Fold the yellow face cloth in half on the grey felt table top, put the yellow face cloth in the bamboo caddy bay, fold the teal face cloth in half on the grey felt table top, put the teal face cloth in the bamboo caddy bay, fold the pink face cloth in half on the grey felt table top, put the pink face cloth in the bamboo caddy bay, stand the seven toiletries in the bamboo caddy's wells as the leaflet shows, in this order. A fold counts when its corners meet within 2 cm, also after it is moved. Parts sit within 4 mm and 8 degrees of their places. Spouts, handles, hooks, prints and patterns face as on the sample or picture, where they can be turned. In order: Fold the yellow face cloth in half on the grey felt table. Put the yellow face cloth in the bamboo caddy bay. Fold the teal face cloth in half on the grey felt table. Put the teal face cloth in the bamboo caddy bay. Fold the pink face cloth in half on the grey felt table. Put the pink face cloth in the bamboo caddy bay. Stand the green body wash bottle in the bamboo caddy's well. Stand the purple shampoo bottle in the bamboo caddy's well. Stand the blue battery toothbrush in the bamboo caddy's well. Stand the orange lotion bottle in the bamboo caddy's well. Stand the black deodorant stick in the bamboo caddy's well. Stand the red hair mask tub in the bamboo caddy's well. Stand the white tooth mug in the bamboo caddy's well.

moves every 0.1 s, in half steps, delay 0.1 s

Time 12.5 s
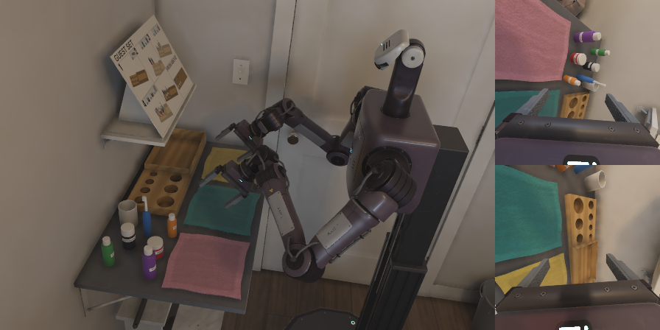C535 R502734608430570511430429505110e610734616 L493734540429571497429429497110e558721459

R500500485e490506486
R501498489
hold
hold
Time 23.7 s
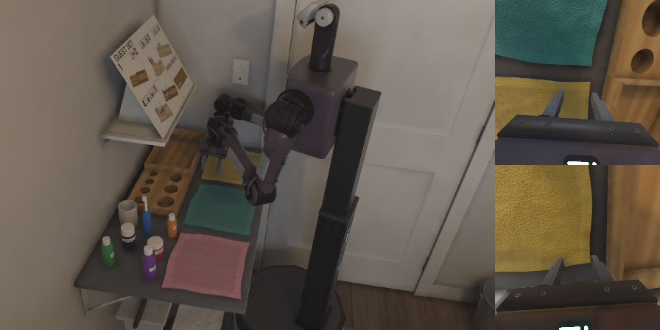C535 R491782689495600500401495514053e578738656 L485778637489599502402489513052e533739556

hold
hold
hold
L502498499
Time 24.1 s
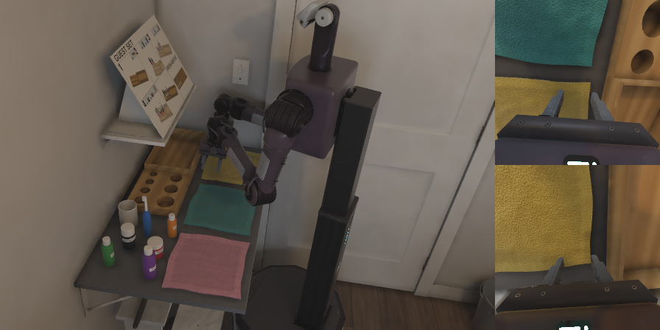C535 R491782689495600500401495513053e578738656 L485777636489599502401489513052e533739556

hold
hold
R502500499 L502502499
R502502499 L499508498501500497500
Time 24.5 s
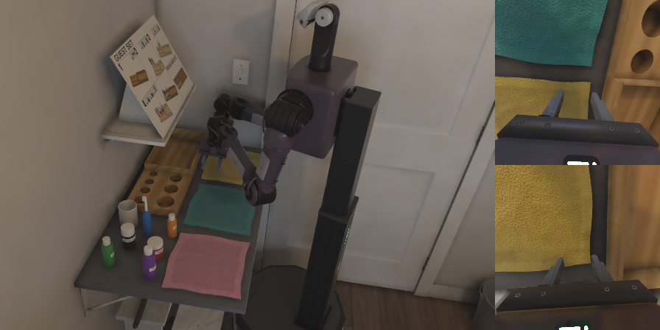C535 R491782689495600500401495513053e578738656 L485777636489599502401489513052e533739556

R501506502501500497500 L499512498498500494500
R502508503500500496503 L500516500498500494503
R502510503 L497520499500500493500
R501510502500500496500 L496524498499502491500
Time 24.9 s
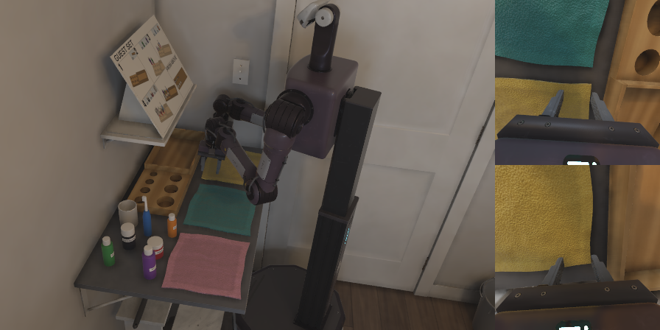C535 R491784690497600500401497513053e577738657 L485781636493600501401493513052e535739559

R501508502 L500522500499502491500
R501508502501500497500 L500516500498500494500
R501506502 L499510498500500496500
L499508498
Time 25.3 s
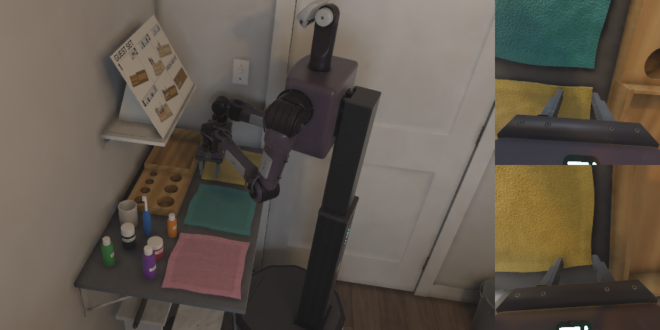C535 R491786690500600500401500513056e576738658 L484785636499600500401499514055e536739562

R502500499
hold
hold
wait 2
R501502497 L501500497
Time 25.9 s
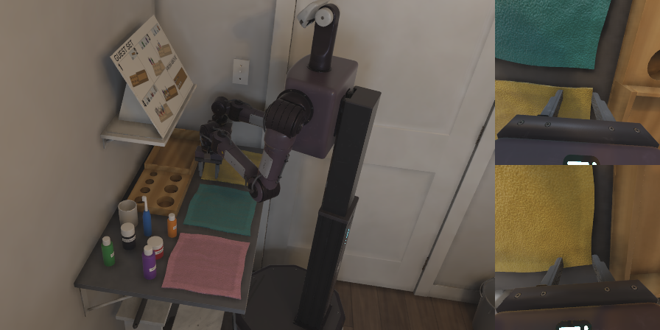C535 R491786690500600500401500513056e576738658 L484786637500600500401500514055e536739562

R501504497 L501502497
R502504499 L502504499
R502506499 L502502499
R502506499 L502500499
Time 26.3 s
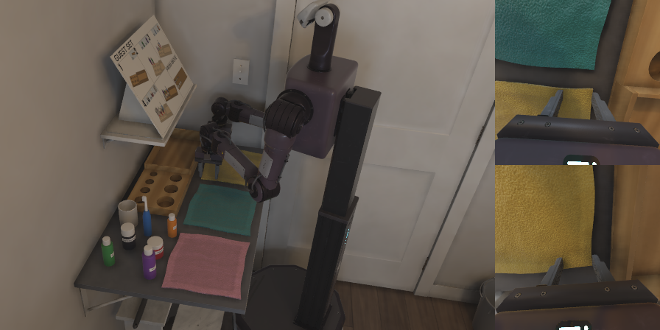C535 R491788690500600500401500513056e576738658 L484787636500600500401500514055e536739562

R502504499 L502502499500500500500
R502506499
hold
L502502499
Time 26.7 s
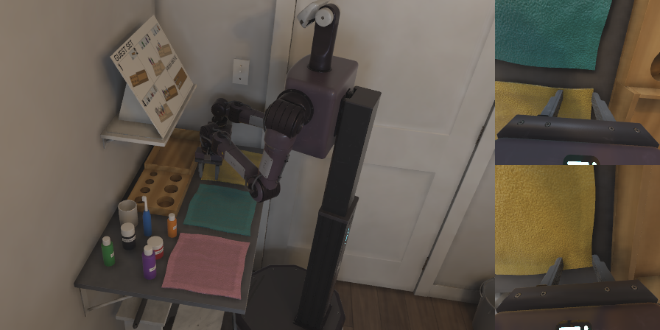C535 R491788690500600500401500513056e576738658 L484787636500600500401500514055e536739562

hold
R503506498 L499502498
hold
L502502499
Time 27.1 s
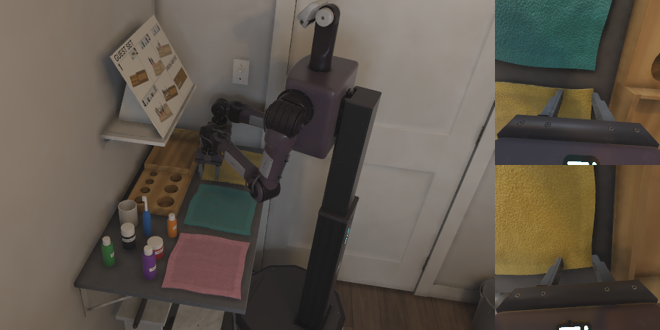C535 R491788690500600500401500513056e576738658 L484788636500600500401500514055e536739562

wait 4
L502504499
hold
hold
L502504499
R502506499499500498496 L502504499500500500496
hold
hold
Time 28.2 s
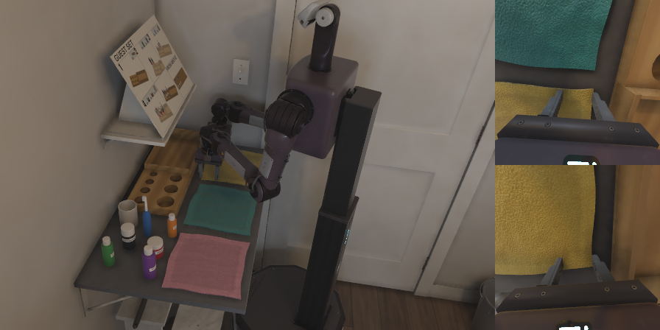C535 R491788690501600500401501513056e575738659 L484788636500600500401500514055e536739563

L502506499
hold
R502504499501500502497 L501504497500500500497
hold
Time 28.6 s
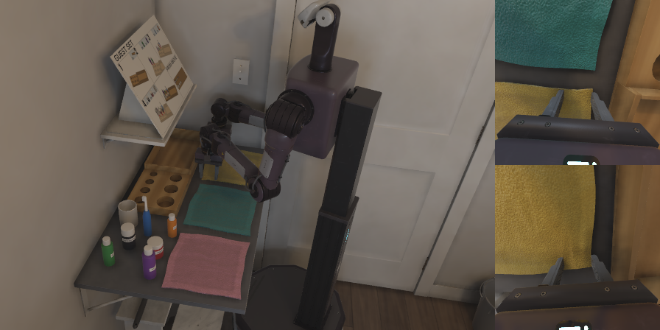C535 R491788690500600500401500513050e576738659 L484788636500600500401500514049e537739563

R502506499
R502506499500500500497 L502504499498500501497
hold
R502506499498500501496 L499506498500500500496
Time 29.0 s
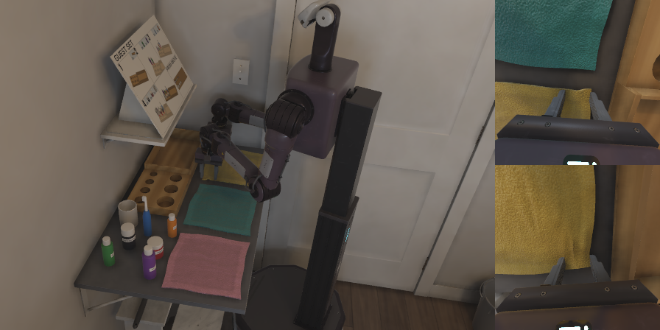C535 R491788690500600500401500513047e576738659 L484788636500600500401500514046e536739563

hold
R502504499500500500495 L501504497500500500496
hold
R501506497 L502506499500500500497
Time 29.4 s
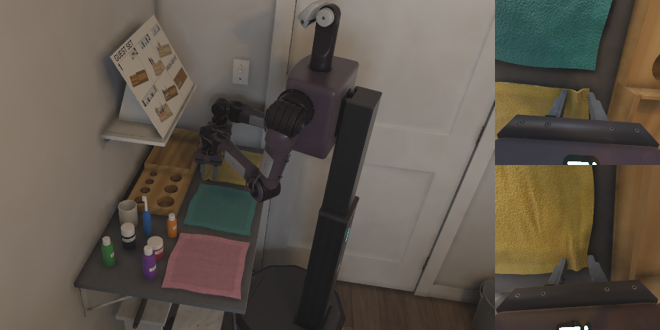C535 R492788690500600500401500513039e576738658 L484788636501600500401501514039e537739563

hold
R501506497500500500495 L501506497499500503497
hold
R502504499500500500496 L499506498500500500496
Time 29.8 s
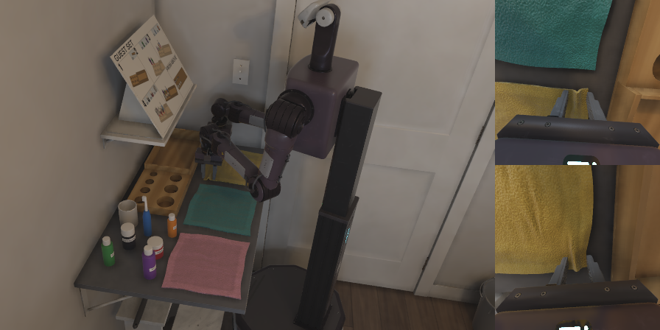C535 R492788690501600500401501513035e575738659 L484788636500600500401500514034e536739562

hold
hold
hold
R502506499499502503495 L501506497500500500495
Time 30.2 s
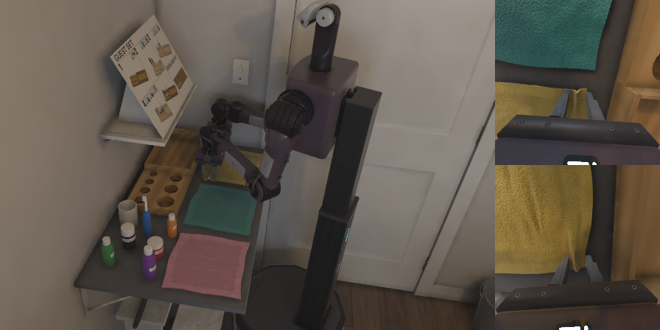C535 R492788690501600500401501513031e575738659 L484788636500600500401500514031e536739563

hold
R501506497500500500500
hold
R502506499500500500496 L501506497498498501496
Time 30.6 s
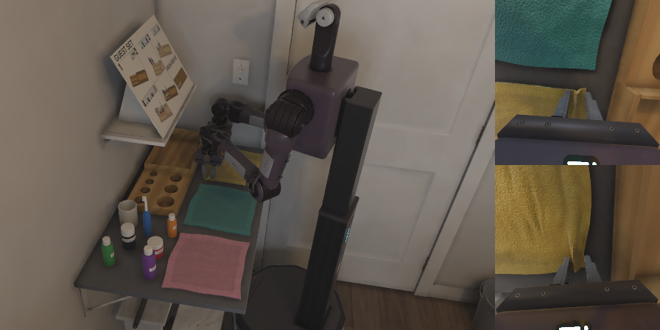C535 R492788690500600500401500514027e576738658 L484788636500600500401500514026e537739563

hold
R501506497500500500497 L501506497500500500497
hold
R502506499500500500497 L501506497500500500497
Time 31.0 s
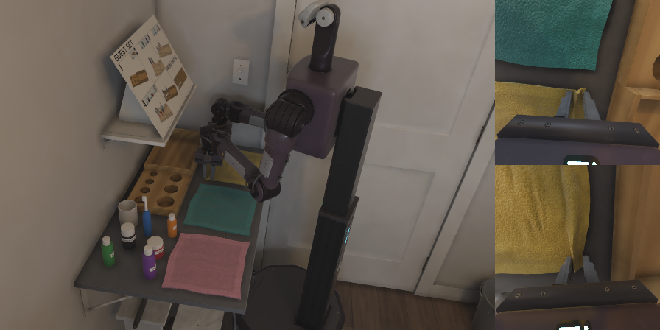C535 R492788690500600500401500514021e576738658 L484788636500600500401500514021e537739563

hold
hold
hold
R502506499500500500495 L501506497498500501495
hold
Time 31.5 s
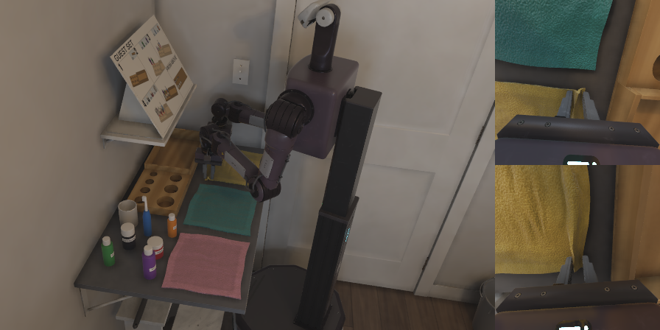C535 R492788690500600500401500514015e576738658 L484788636500600500401500514015e536739563

hold
hold
R501506497500500500493 L501508497500500500493
R501506497500500500493 L501506497500500500493
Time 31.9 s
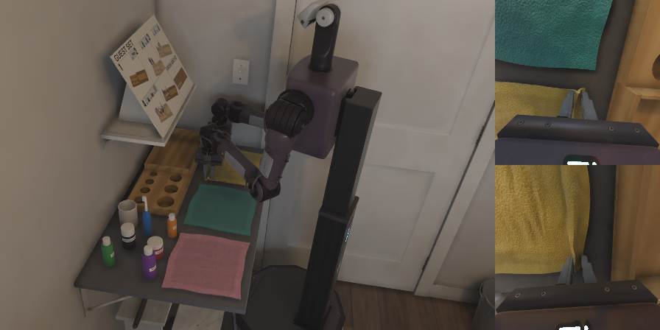C535 R492788690500600500401500514008e576738658 L484788636500600500401500514007e536739563

hold
hold
hold
hold
hold
R499504498
hold
R499506498
hold
hold
hold
L501508497
hold
L501506497
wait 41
R502500499 L501504497
R502496499499500503500 L501498497
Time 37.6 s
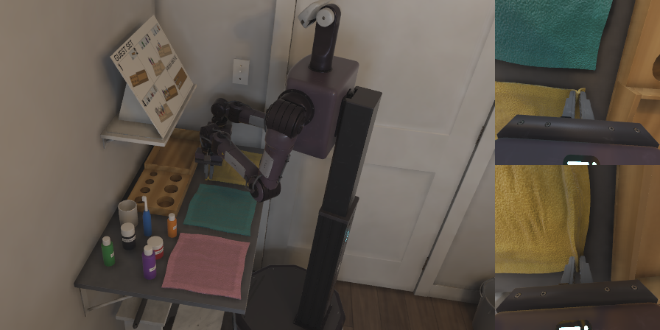C535 R492788690501600500401501513007e576738658 L484788636500600500401500514007e536739563

R502490499500500504500 L501492497499500503500
R503480498502500503495 L503484498500500504495
R507474496503500505500 L507476496500500504500e487500491
R509472496503502505500 L509474496500500504500
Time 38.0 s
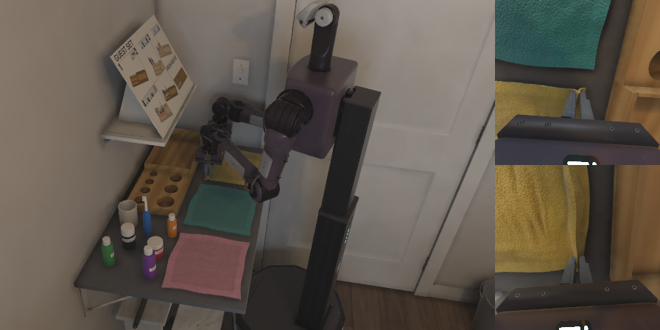C535 R492785690498600501401498513007e578738657 L484786636498600500401498514007e535739561

R511474498503502505500 L508472497500500504500
R511474498503500505500 L508474497500500504500
R512474497503500505500 L512476497500500504500
R515474497505500504500 L517476496500500504500
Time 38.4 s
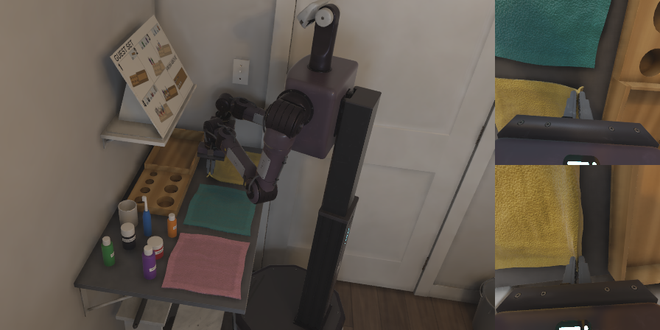C535 R494780690494600503401494514004e581739656 L486780636495600501401495514004e534739558

R515476497505500504500 L517476496500500507500
R517478496503500505500 L517478496500500507500
R518480498504500507500 L517480496502500506500
R519482497504500507500 L518482495502500506500
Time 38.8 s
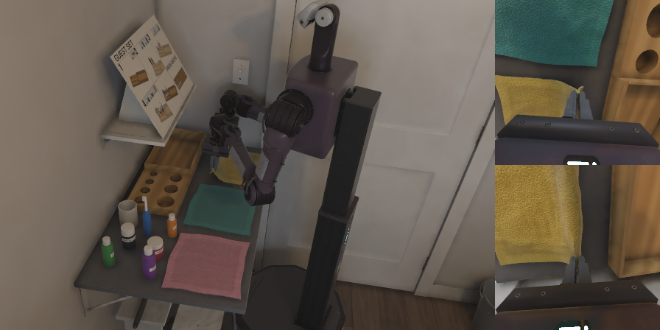C535 R497775690491599506401490514004e586740655 L490775636490600501401490514004e532739555

R521482496504500507500 L520484494502500506500
R521484496504498507500 L521484496503500508500
R521486496503498508500 L523486495504500507500
R524488497503500508500 L523486495504500507500
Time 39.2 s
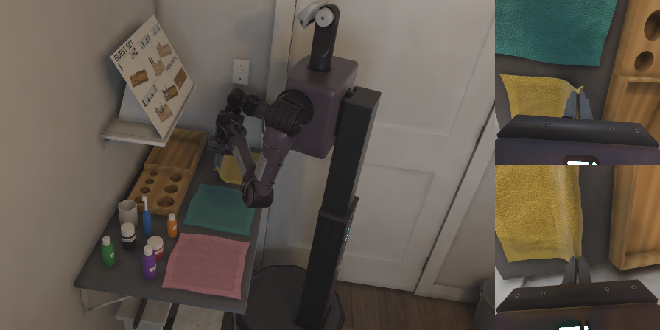C535 R501771689486599509402484512004e592740653 L494772635485599503402485513004e530739550

R523490495504500507500 L521490496504500507500e480494480
R518492495503500505500 L517492496504500507500e476492485
R512494497502500503500 L512494497e484494489
R509496499502500503500 L511496498502500503500
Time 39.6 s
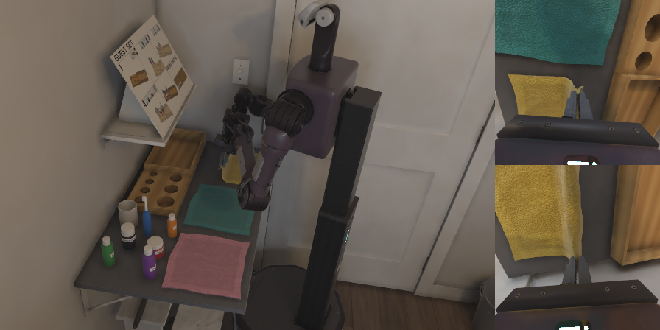C535 R506769688481598511403480512004e597740651 L498770634481598506403480513004e526738546

hold
hold
hold
hold
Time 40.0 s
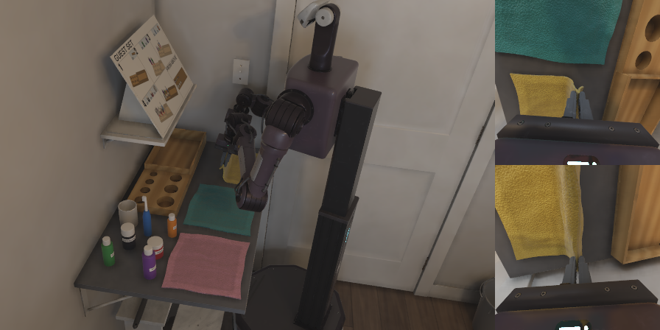C535 R506769688480597511403479512004e598740651 L499769634480598507403479513004e526737546

hold
R502500499
R503500501
hold
hold
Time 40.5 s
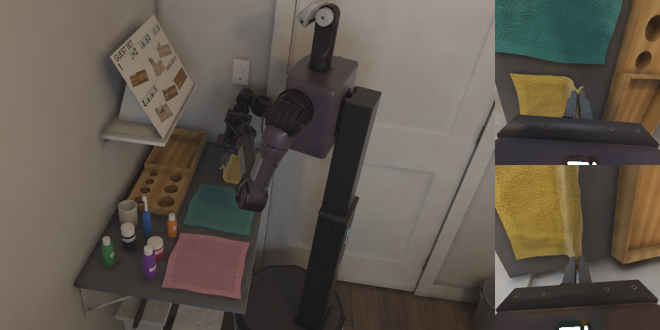C535 R507769689480597511403479512004e599740651 L499769634480598506403479513004e526737546

hold
R505498497501500502500 L505500497
R509498496 L509500496501500502500
R515500497502498503500 L516500495505500504500
R519502497503498505500 L520502494505500504500e489496483
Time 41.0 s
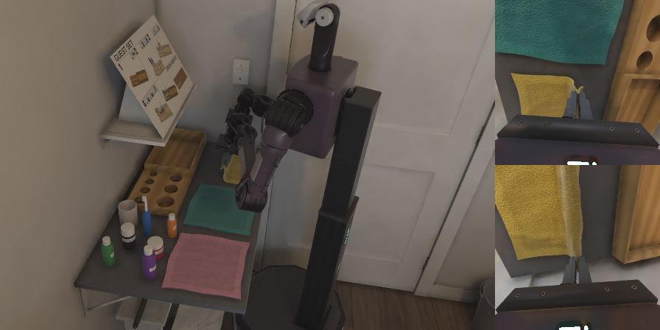C535 R508769688479597512403478511004e601740650 L501769634479597508403478512004e525737544

R523504495503500505500 L523502495506500506500e485494484
R523504495503500505500 L525504494506500506500e484494482
R524506497503498505500 L525504494506500506500e484494482
R524506497504498507500 L523506495506500506500e485492484
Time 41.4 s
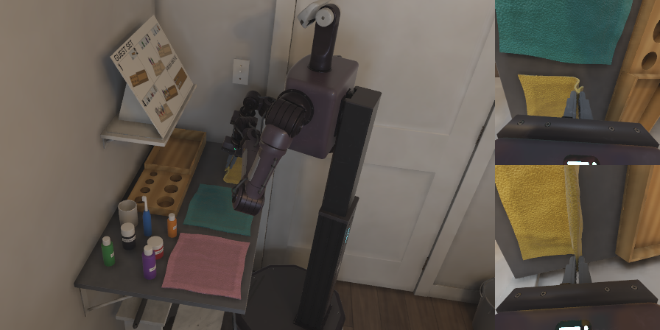C535 R513771687476596514404474510004e608739648 L506770633475596512404474511004e521736539

R524506497504500507500 L525508494506498506500e486492485
R524506497503500505500 L526506495506498506500e486492485
R524508497503500505500 L525508494504500507500e481490489
R521510496504500507500 L523510495503500505500e476488492
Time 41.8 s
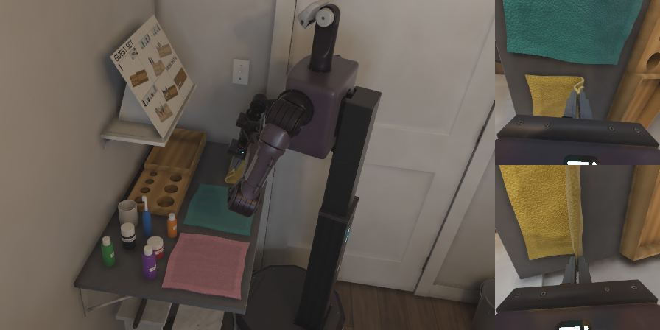C535 R518772687472595516405470509004e617737647 L511772632471594516405469509004e517733536

R521514496504498507500 L523512495503500505500e472486497
R522514498504498507500 L523514495504498507500e471484499
R522514498503500508500 L523516495504498507500e469486503
R521514496503500508500 L520516494503500505500e471486507
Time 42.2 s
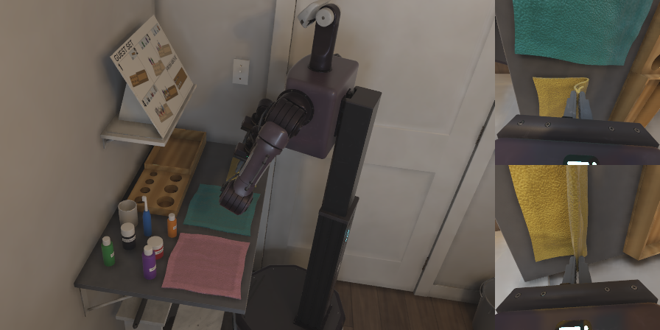C535 R523776686467593518407465508004e626733647 L516776632467592518407465508004e510730536

R519516497504498507500 L520516494503500505500
R518516498503498505500 L520516494503498505500
R518518498503500505500e532484520 L518518495502498506500
R517518496503500505500e534480528 L516518495502500506500
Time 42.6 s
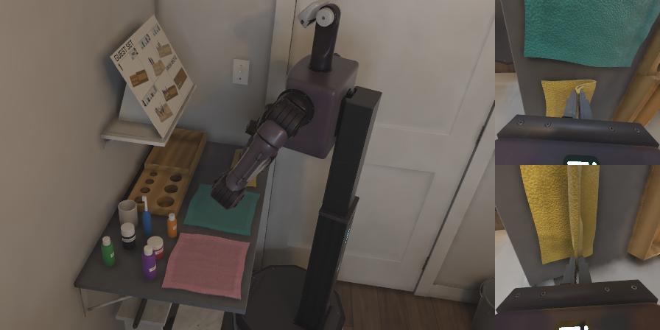C535 R527780685463591520408461506004e634729649 L520780631463591520408461506004e504727539

R515516497503498505500e526482522 L514516496
R511512498e518488513 L514512496501498502500
R509510499502500503500 L508510495500498504500
R504506500 L505506497
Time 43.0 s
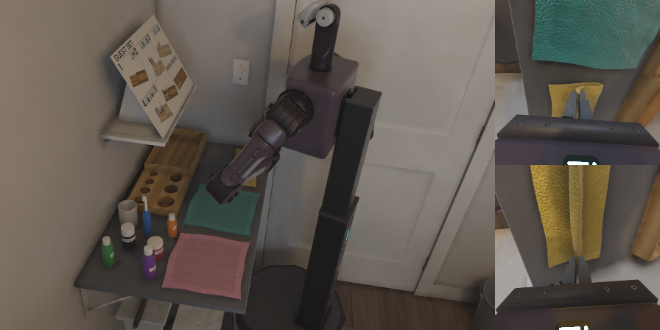C535 R529783685460589521409459505004e638726653 L522783630460589521409458505004e500725543

R503504501
L502500496
hold
R502498499
R502498499500500500516 L502500496500500500516
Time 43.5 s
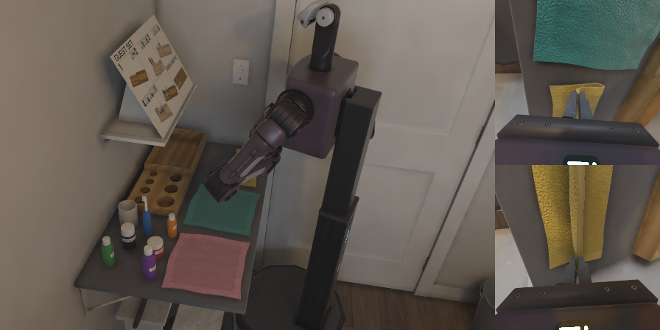C535 R529783685460589521409458505004e639725653 L522783630460589521409458505004e500725543

hold
hold
L501498497
hold
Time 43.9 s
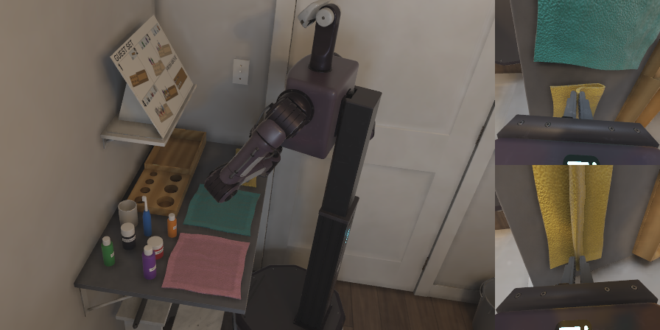C535 R529783685460589521409458505020e639725652 L522784630460589521409458505015e500725543

hold
R502498499501500502504 L502498499500500500504
R502494499500500500500 L502494499
R501490497499500498510 L502490499501500497510
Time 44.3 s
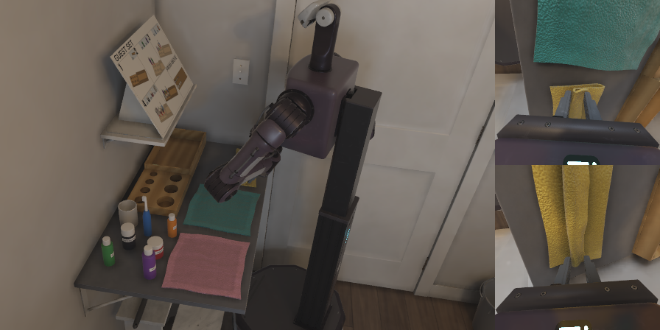C535 R529783685460589521409458505024e639725652 L522783630460589521409458505024e500725543

R499484498500502496500 L500484500501502494500
R499480498498502494509 L500482500500502493509
R497478499497502492500 L500480500499502491500
R496478500496502491506 L497478499501502490506
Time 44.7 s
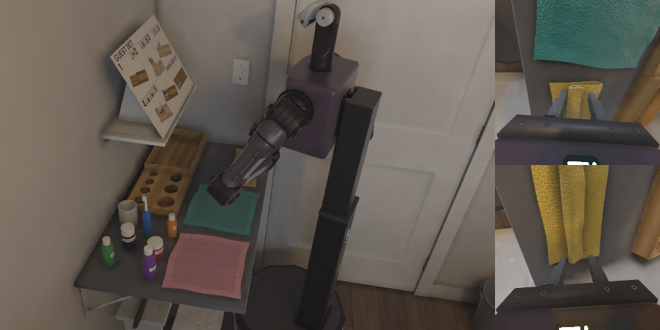C535 R529780685463591520408462506043e635728650 L522780631464591521408462506043e505728538

R493478500495502489500 L491478501502502489500
R487480499492502488504 L487480501501502487504
R487484501492502488500 L486484500500502488500
R488488500494500490500 L487488499499502491500
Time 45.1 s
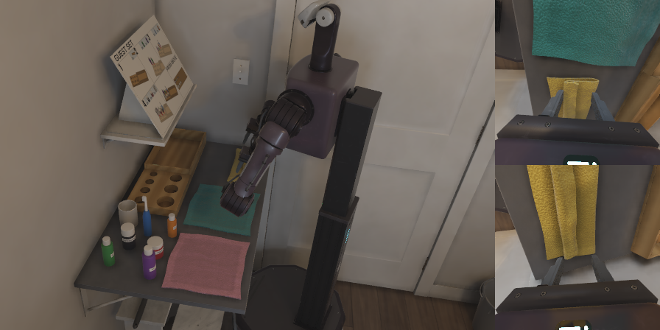C535 R527775686471594516405470510053e623733642 L520776631474594522404472508053e519733532

R491490501496500491500 L490492499500502493500
R493494500 L493494500
R497496499499500498500 L497496499499500498500
hold
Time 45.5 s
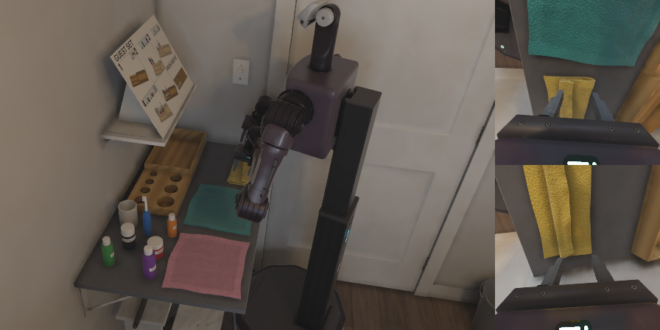C535 R524774686477596514404475510053e618735642 L518774631479595522403476509053e526735531

hold
L502500499
hold
hold
R504502495498502497500 L506500501501500497500
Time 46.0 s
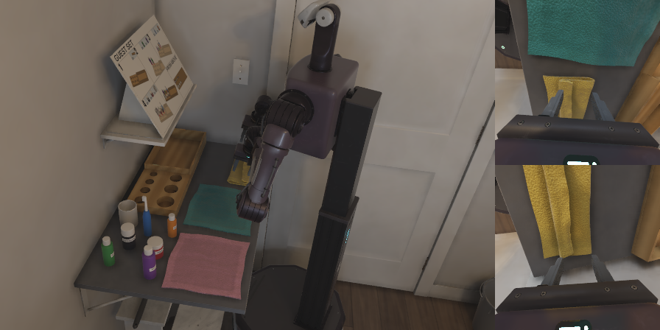C535 R524774686477596514404475510053e618735642 L518774631479595521403476509053e526735531

R506504491498502494500 L509504503498500494500
R507508486498502489500 L513508509497502492500
R509512485497502488500 L516510511498502489500
R511514484496500486500 L516512511499502487500
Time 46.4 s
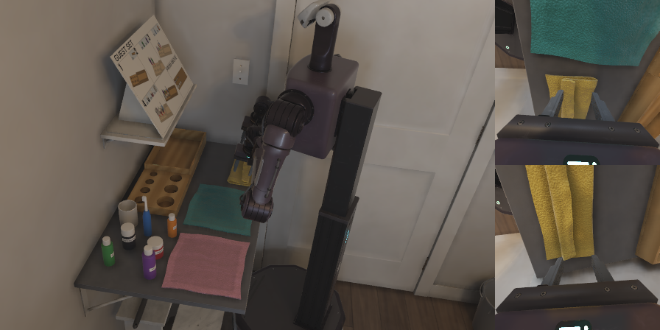C535 R525775684483598512402482512053e617736644 L519775632484597521402481510053e533737534

R512516485495502484500 L516516506497504485500
R511518491497502485500 L513518501497504485500
R509520496499502487500 L511520498499502487500
R508518497497500488500e483506504 L508518497498502489500
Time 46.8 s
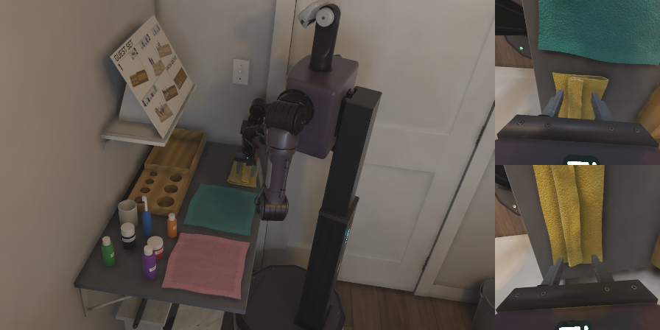C535 R528779682494599510401493514053e615737647 L522779634496598519401493513053e547739538

R505514497498500489500e484506501 L506516498497502492500
R503512498 L503512498498500494500
R503508498501500497500 L503508498500500496500
hold
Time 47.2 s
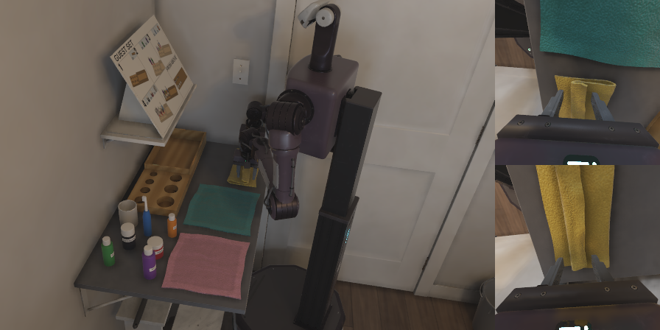C535 R529783682501600509401499514053e613738648 L523783634502598518401500513053e553739540

hold
hold
R501502497 L499502498
R502504499499500498500 L501504497
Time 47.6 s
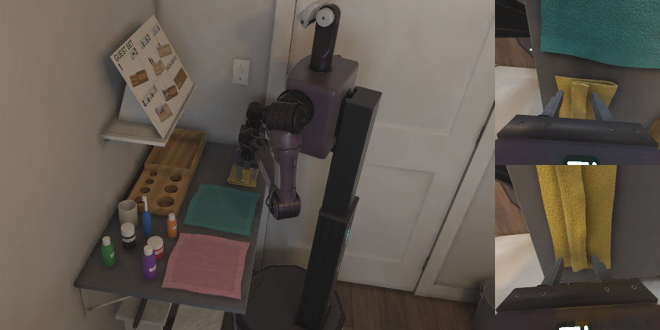C535 R529783681501600509401500514053e613738648 L523783634502598518401500514053e553739540

R503504498 L505504497
R503504498 L508504497
R511502498 L512502497
R515498497 L517500496
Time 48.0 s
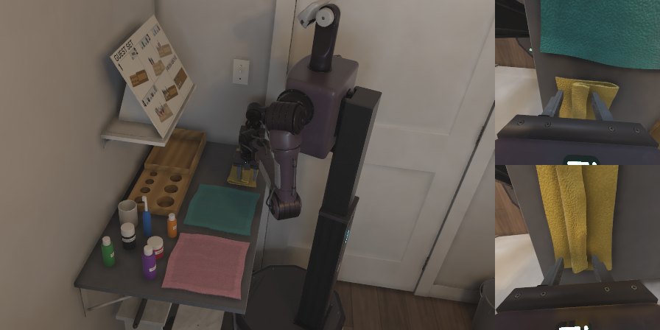C535 R529784681502600508401501514053e613738648 L524784633502598518401500514053e553739540

R516496495 L514496496
R514494496 L512492497
R511490498 L511490498
R509486496 L509488496
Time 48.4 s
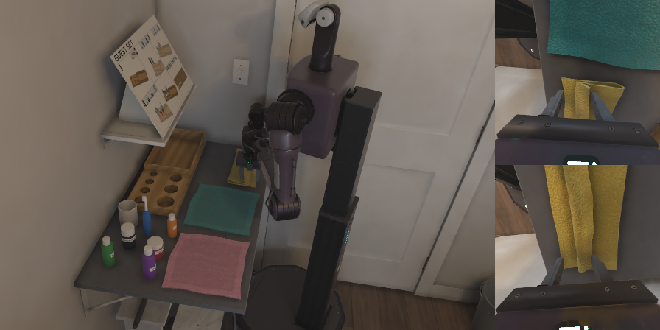C535 R532783681502600508401500514053e616737646 L527783633502598518401500514053e552739538

R511488498501500502500 L509488496
R512488497 L512488497499500503500
R512490497501500502500 L512490497
R512492497500500504500 L512492497499500503500
